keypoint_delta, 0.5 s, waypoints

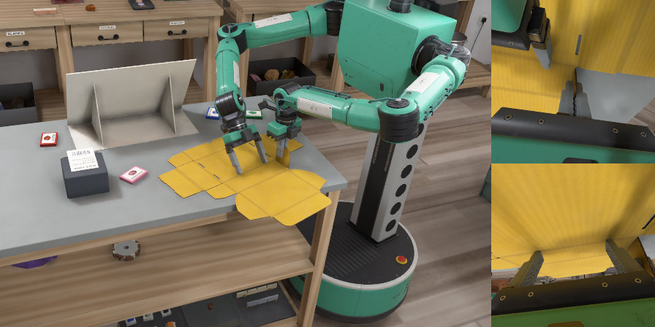R 85 945 1407, 41 79 -46, 74 0 67, 99. L 181 920 1452, 0 100 1, 75 -1 66, 2. Base. Camera 1823, 4 56 83, 100 -7 0

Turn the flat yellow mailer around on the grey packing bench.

R502508499497503500503501507 L507505505494500496501500502 B500500500
